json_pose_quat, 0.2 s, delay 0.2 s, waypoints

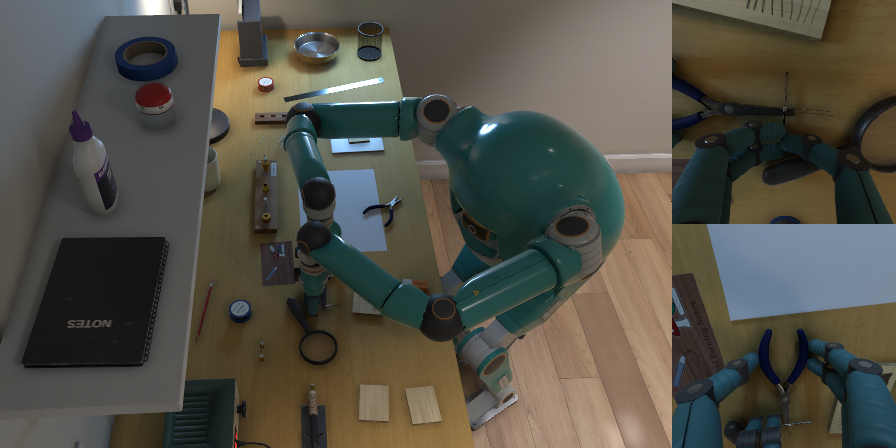R 479 -137 18, -5 3 -100, -87 49 5, 53, tips 0 -36 145, 12 35 149, -12 33 149. L 560 -50 5, 2 -2 -100, 46 89 -1, 0, tips 0 5 132, 12 -7 133, -12 -7 133. Base. Camera 1008 780 1294, -36 -58 -73, -86 51 1
{"right": {"position": [0.479, -0.137, 0.018], "rotation": [0.012, 0.506, -0.862, -0.023], "gripper": 0.053, "thumb": [0.000, -0.036, 0.145], "index": [0.012, 0.035, 0.149], "middle": [-0.012, 0.033, 0.149]}, "left": {"position": [0.560, -0.050, 0.005], "rotation": [0.013, 0.237, 0.971, -0.008], "gripper": 0.000, "thumb": [0.000, 0.005, 0.132], "index": [0.012, -0.007, 0.133], "middle": [-0.012, -0.007, 0.133]}, "base": [0.000, 0.000, 0.000]}

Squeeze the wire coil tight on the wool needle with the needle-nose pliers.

{"right": {"position": [0.479, -0.136, 0.018], "rotation": [0.015, 0.503, -0.864, -0.025], "gripper": 0.075, "thumb": [0.000, -0.047, 0.145], "index": [0.012, 0.045, 0.146], "middle": [-0.012, 0.041, 0.146]}, "left": {"position": [0.560, -0.050, 0.004], "rotation": [0.019, 0.239, 0.971, -0.006], "thumb": [0.000, -0.012, 0.119], "index": [0.012, 0.007, 0.123], "middle": [-0.012, 0.008, 0.123]}, "base": [0.000, 0.000, -0.001]}
